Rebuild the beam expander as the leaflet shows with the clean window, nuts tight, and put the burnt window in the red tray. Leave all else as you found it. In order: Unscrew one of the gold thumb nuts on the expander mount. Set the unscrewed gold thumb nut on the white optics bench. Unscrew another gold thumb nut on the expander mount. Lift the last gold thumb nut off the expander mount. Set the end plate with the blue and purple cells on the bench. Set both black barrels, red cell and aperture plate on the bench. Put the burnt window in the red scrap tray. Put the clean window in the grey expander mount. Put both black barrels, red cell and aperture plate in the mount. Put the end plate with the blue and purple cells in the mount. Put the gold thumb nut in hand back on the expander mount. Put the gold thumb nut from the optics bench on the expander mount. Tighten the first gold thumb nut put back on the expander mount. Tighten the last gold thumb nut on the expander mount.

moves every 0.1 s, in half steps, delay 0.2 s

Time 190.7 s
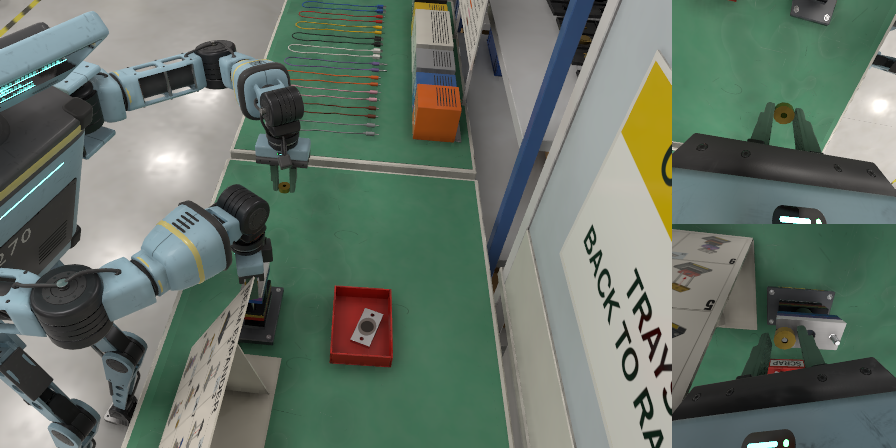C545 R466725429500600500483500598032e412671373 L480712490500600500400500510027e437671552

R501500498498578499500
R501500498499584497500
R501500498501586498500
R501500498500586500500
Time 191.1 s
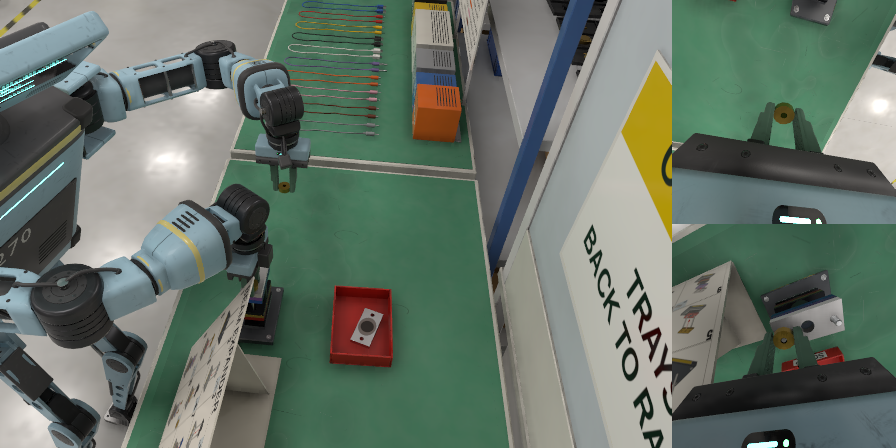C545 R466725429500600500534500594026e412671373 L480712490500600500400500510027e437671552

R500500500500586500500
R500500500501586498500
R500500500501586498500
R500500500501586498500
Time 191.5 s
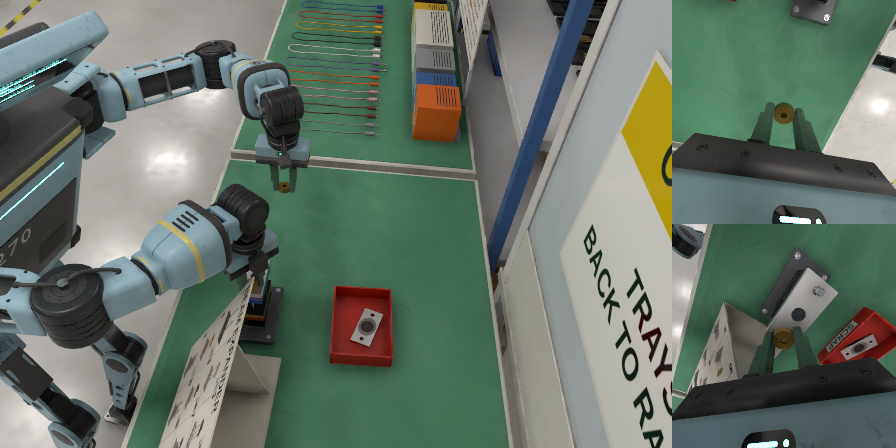C545 R466725429500600500584500555026e412671374 L480712490500600500400500510027e437671552

R500500500501586498500
R500500500501586498500
R503500499501586498500
R503500499499586497500
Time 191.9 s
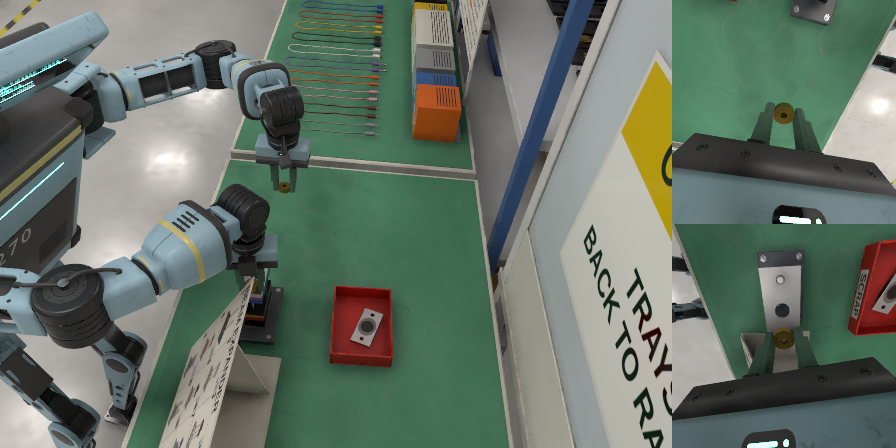C545 R466725429499600500600501494026e412671374 L480712490500600500400500510027e437671552

R503500499499582497500
R503500499499564497500
R503500499499544497500
R503500499499532497500
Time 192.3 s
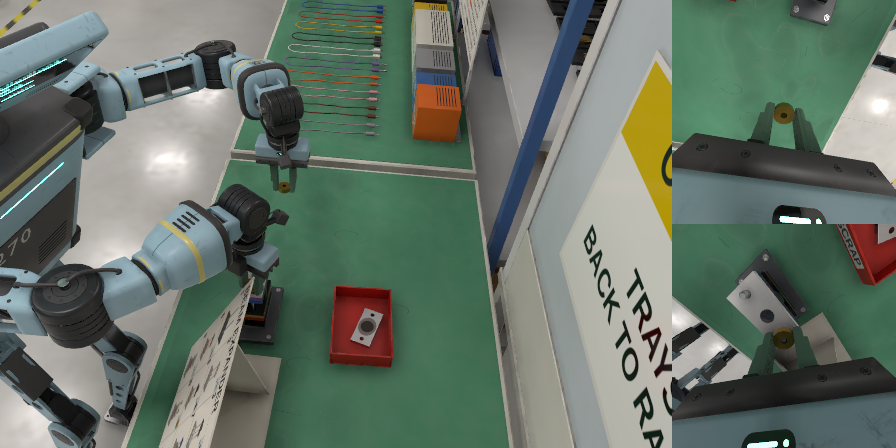C545 R466726429499600500582501442026e412671374 L480712490500600500400500510027e437671552

R503500499499530497500
R503500499499530497500
R503500499499530497500
R503500499499530497500
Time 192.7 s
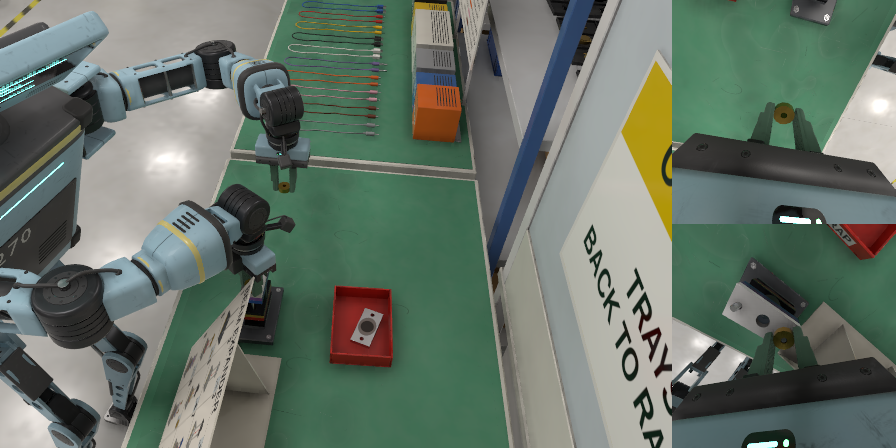C545 R466726429499600500567501426026e412671374 L480712490500600500400500510027e437671552

R500500500500498500500
hold
hold
hold
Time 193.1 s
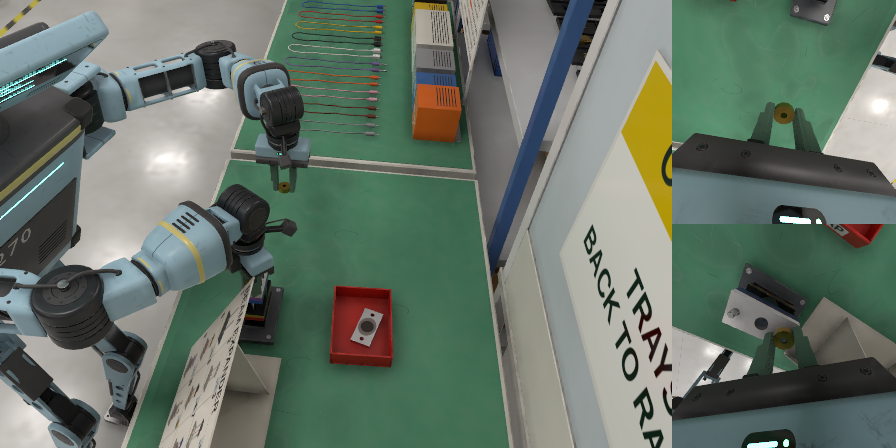C545 R466726429499600500563501423026e412671374 L480712490500600500400500510027e437671552

hold
R500500500500514500500
R500500500500528500500
R500500500500536500500
R500500500500536500500
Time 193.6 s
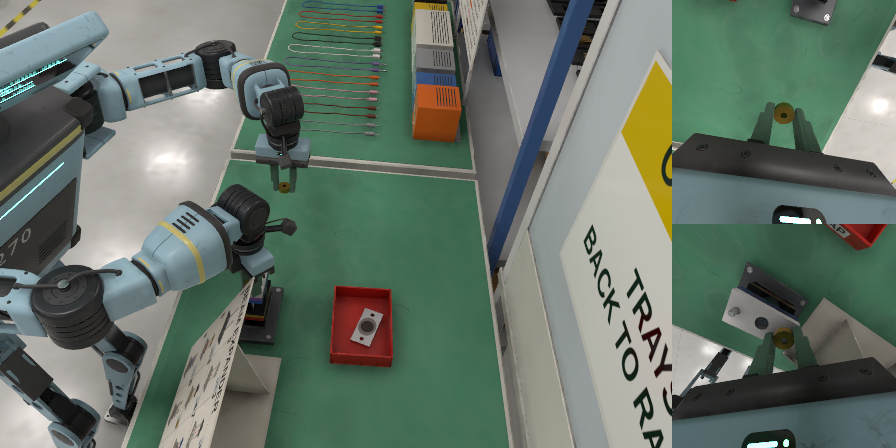C545 R466726429499600500559501419026e412671374 L480712490500600500400500510027e437671552

R500500500500524500500
hold
hold
R500500500500504500518
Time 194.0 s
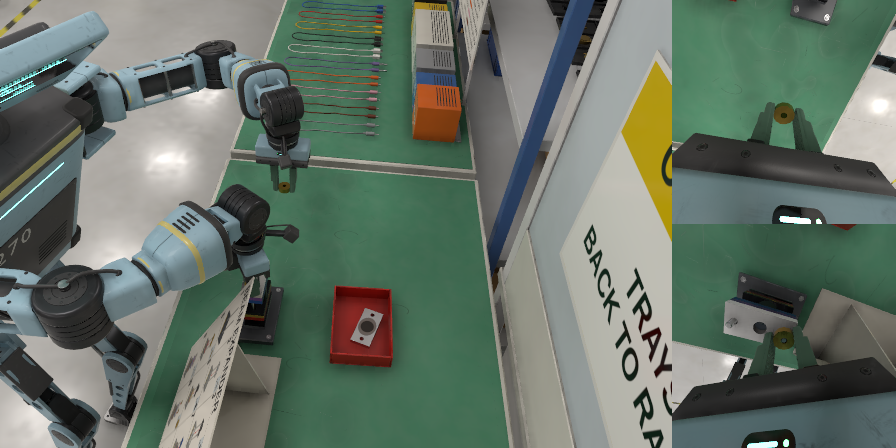C545 R466726429499600500543501410026e412671374 L480712490500600500400500510027e437671552

hold
hold
hold
R500496500 L499500497
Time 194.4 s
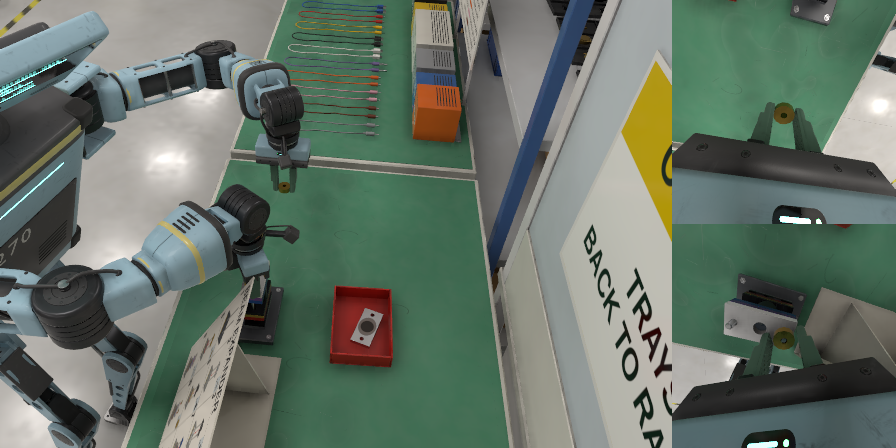C545 R466726429499600500542501409044e412671374 L480712490500600500400500510027e437671552

R500480500 L494500482500504500500
R500460500 L489498463500508500500
R495434497 L483498439500512500500
R489414491 L480498418500514500500
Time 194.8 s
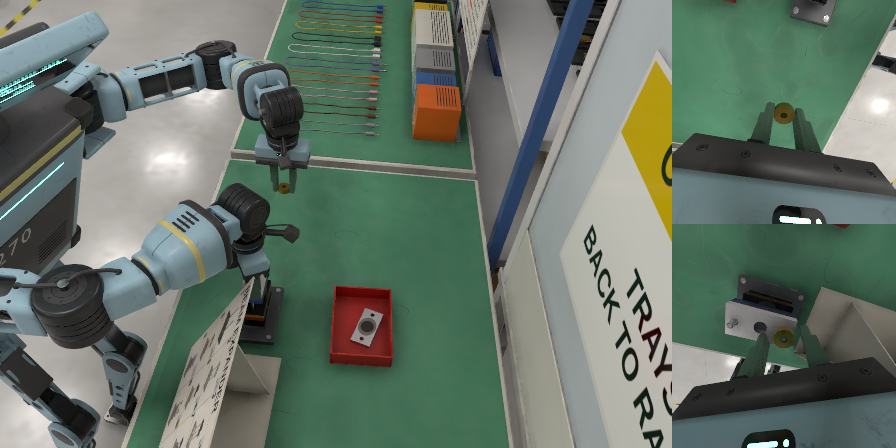C545 R466723429499600500541501409044e412669374 L479713487500600500401500512027e438672550

R475412480 L476498408500516500500
R459424468500500500506 L474498407500516500500
R442450453 L474498407500518500500
R427476442500500500507 L475498406500518500500
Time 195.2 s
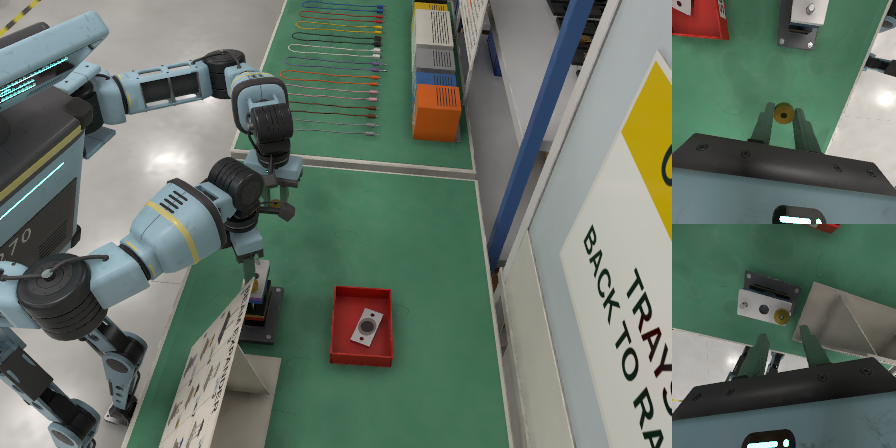C545 R462706426499600500542501409044e410660367 L475712470500600500403500522027e446672537

R422496436 L477500411500516500500e524492430
R421500438501500503506 L478502424498514499500
R420502440 L487510452498508499500
R420502440501500503505 L495516478500504500500
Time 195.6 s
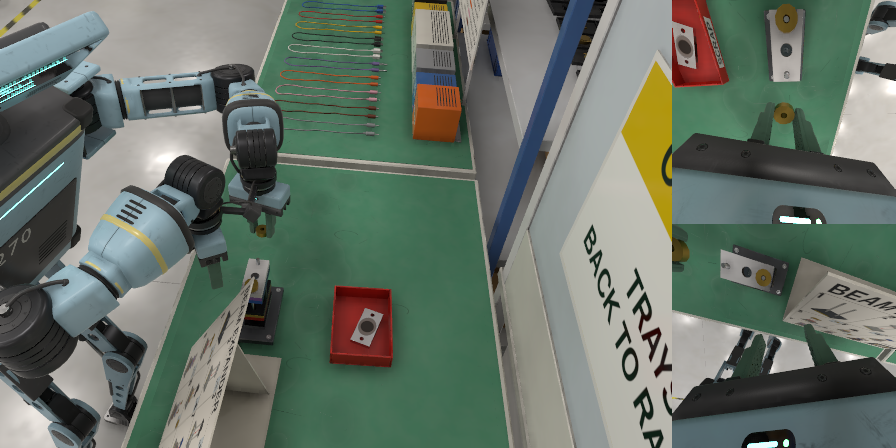C545 R447700413500600500542500409061e404659347 L470712450500600500406500534027e451671522

R421502438 L497514493
R421502438500500500504
R421506438 L500500500
R426512441501500503500
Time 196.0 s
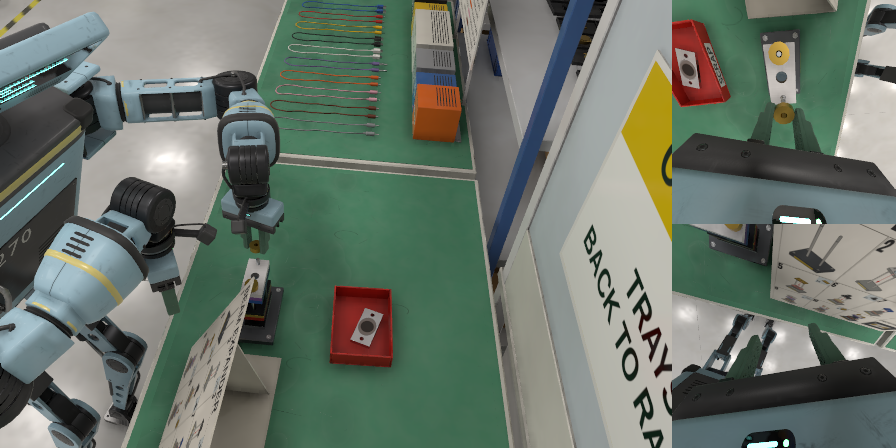C545 R430700400500600500542500409070e393661330 L469715445500600500407500537027e452672519

R444516454
R464518471
R482512487
hold
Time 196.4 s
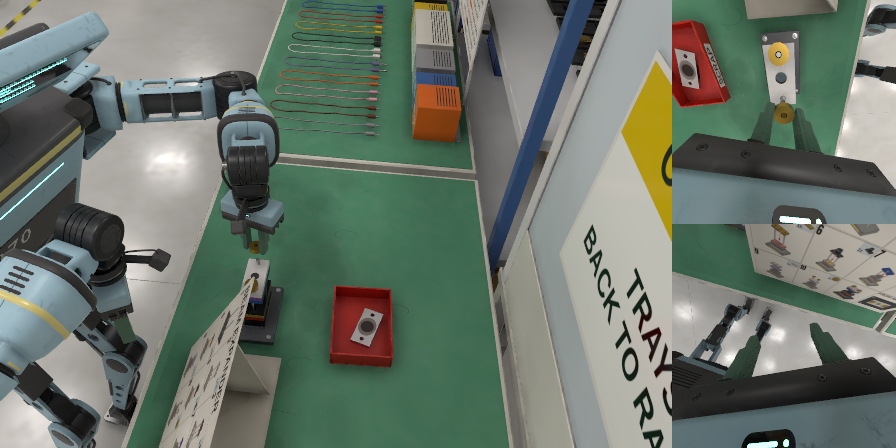C545 R417703388500600501541501409070e383664319 L469715445500600500407500537027e452672519

hold
R500500500
hold
L500504500500494500500
L501510498499486502500
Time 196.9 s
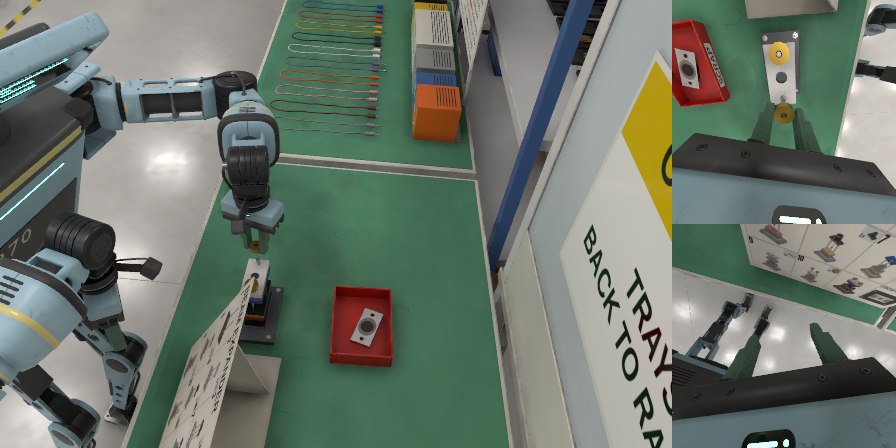C545 R415704387499600501541501409070e382664319 L469715445500600500407500537027e452672519

L503516499499478502500
L503518499500474500500
L502518501500478500500
L500518500500486500500
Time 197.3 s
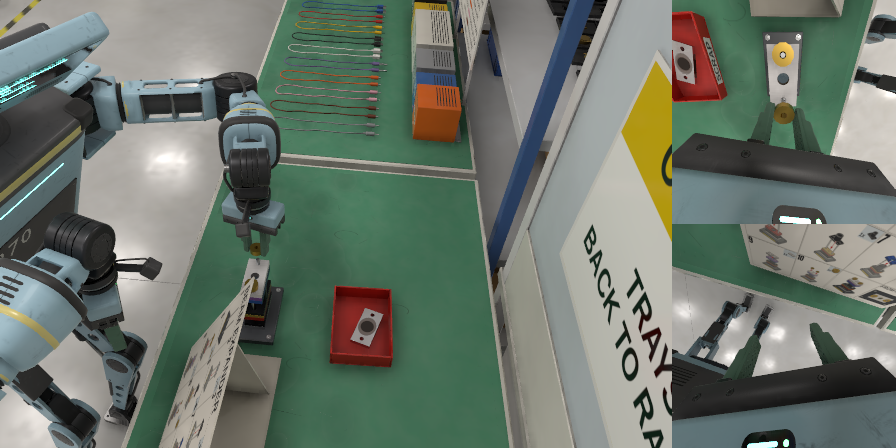C545 R415704387499600501541501409070e382664319 L469717445500600500403500526027e452674519

L500518500
L500516500
L500510500
hold
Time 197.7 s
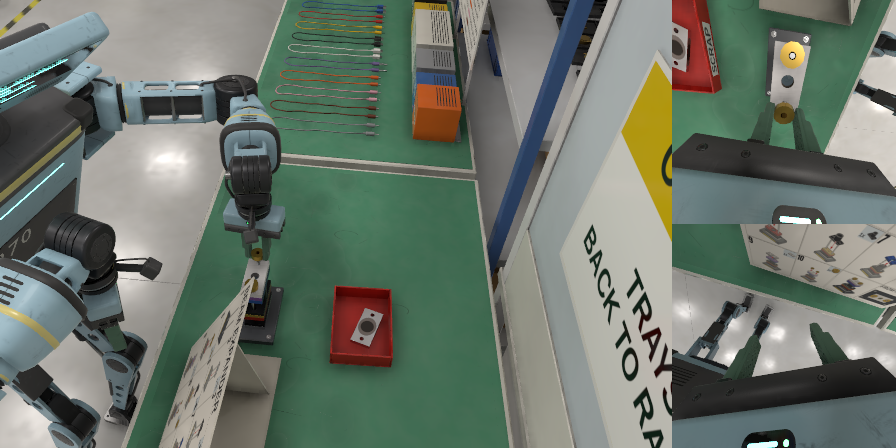C545 R415704387499600501541501409070e382664319 L469721445500600500401500517027e452676519

hold
hold
L500504500
L500508500500504500500
L500508500500524500500
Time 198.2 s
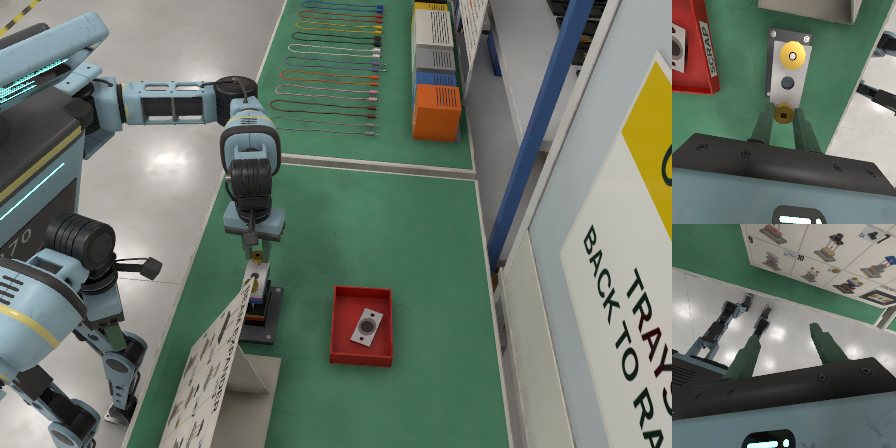C545 R415704387499600501541501409070e382664319 L469722445500600500401500517027e451676519

L500506500500550500500
L500504500500580500500
L500504500498604499500
L500504500498616499500
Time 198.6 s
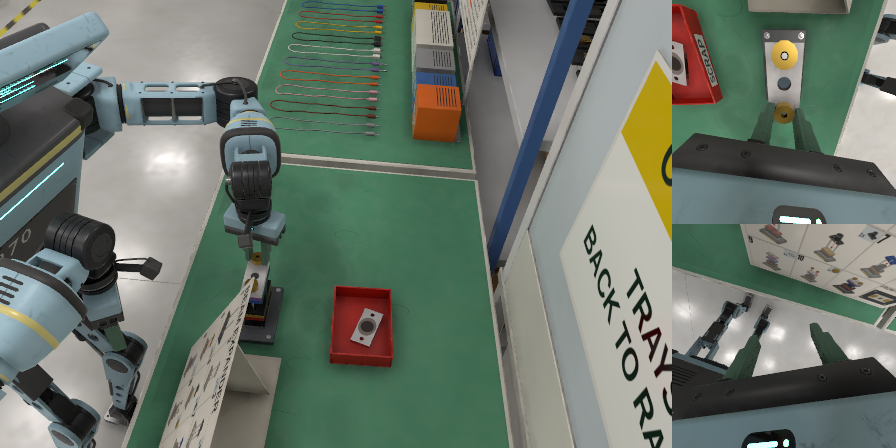C545 R415704387499600501541501409070e382664319 L469723445500600500409500542027e451677519

L500504500500618500500e500492500
L500504500500620500500
L500504500498620499500
L500504500498618499500
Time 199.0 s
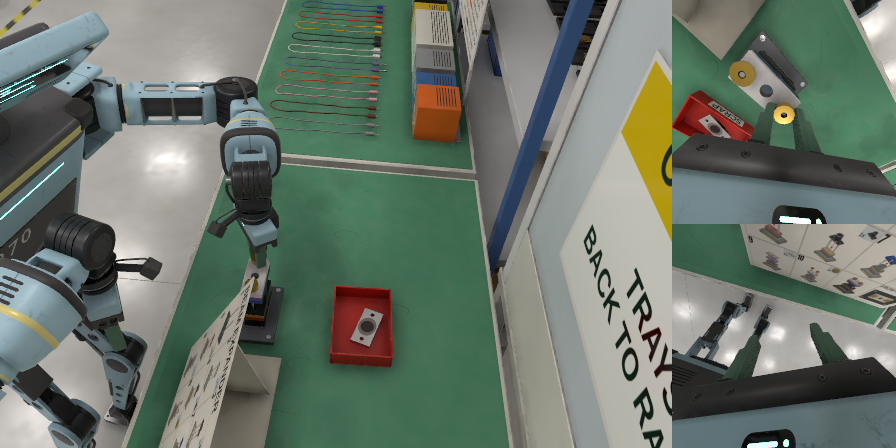C545 R415704387499600501542501409070e382664319 L469723445500600500472500596026e451676519

L500504500498618499500
L500504500500618500500
L500504500500618500500
L500504500500618500500e501494503
